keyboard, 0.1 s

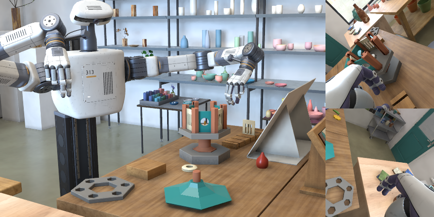R -313 228 1375, 0 100 0, 29 0 -96, 67, tips 15 6 124, 24 88 125, 7 88 126, -10 41 66, -21 39 59. L 292 358 1812, -1 100 -1, 70 1 71, 25, tips 15 -27 125, 24 -67 125, 6 -67 125, -10 -40 66, -21 -39 59. Base. Camera 547, 0 21 98, 100 2 0

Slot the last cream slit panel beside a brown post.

L> d13 f13 w13 q1
